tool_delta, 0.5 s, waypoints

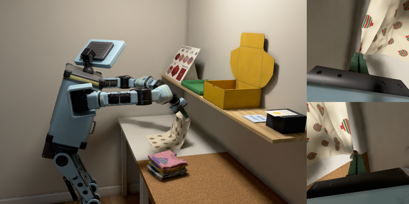R 234 605 1931, 60 79 14, 76 -61 20, 1. L 171 603 2176, 59 79 14, -77 61 -19, 3. Base. Camera 1636, 0 25 97, 100 -1 0

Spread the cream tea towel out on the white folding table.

R500468520502501500499 L500532519498500500503
